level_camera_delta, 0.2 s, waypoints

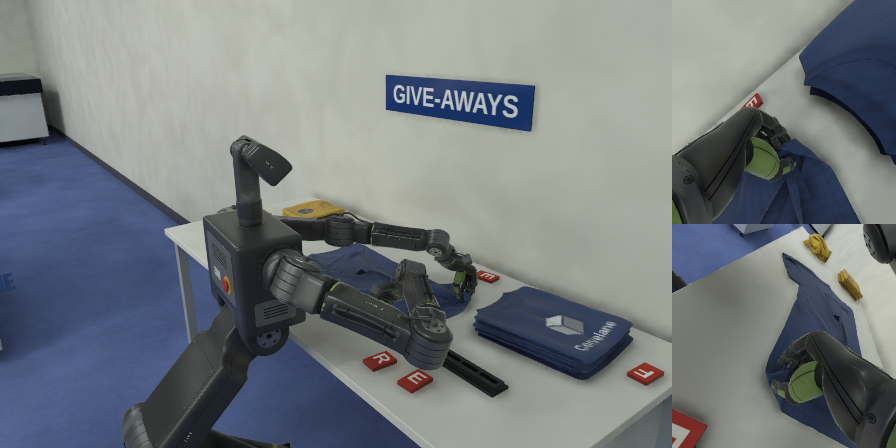R 105 799 1373, 1 100 1, -54 -1 84, 22, tips 15 28 124, 21 64 125, 4 65 125, -12 64 121, -27 65 109. L 373 801 1545, 1 100 -1, -83 0 -56, 22, tips 15 -27 124, 21 -65 125, 4 -64 125, -13 -64 122, -28 -66 109. Base. Camera 828, -1 34 94, 100 3 0

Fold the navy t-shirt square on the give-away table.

R501500498500500500509t500497501i500505500m500509500r500505500l500506500 L501500499500500500507t500503500i500496501m500495500r500495500l500495500 B500500500
